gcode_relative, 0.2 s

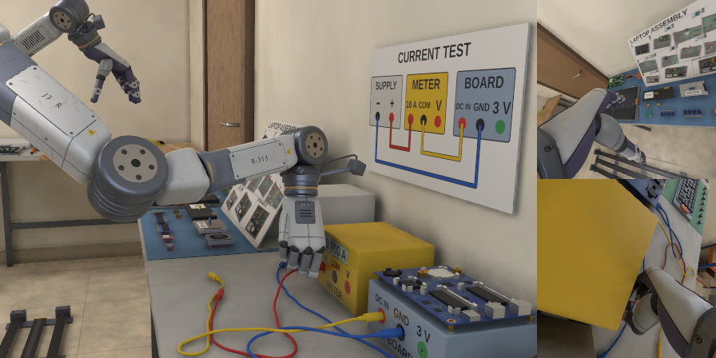R 546 -493 829, 22 33 -92, -58 -71 -39, 0, tips 15 39 106, 19 55 108, 6 45 66, -10 42 58, -21 40 53. L 544 136 1128, 0 0 -100, -100 0 0, 96, tips 15 12 123, 21 -106 124, 4 -106 125, -13 -107 122, -28 -104 102. Base. Camera -143 -1071 1138, 71 69 -16, 70 -71 1

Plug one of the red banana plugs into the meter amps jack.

T1 G91 G1 X0.0 Y0.0 Z0.0 A0.0 B0.0 C0.0 S8.7
T1 M100 (thumb) -0.1 -8.2 2.2
T1 M100 (index) -1.4 8.6 1.8
T1 M100 (middle) 0.0 -0.7 0.2
T1 M100 (ring) 0.1 -0.5 1.8
T1 M100 (little) 0.0 0.0 2.1
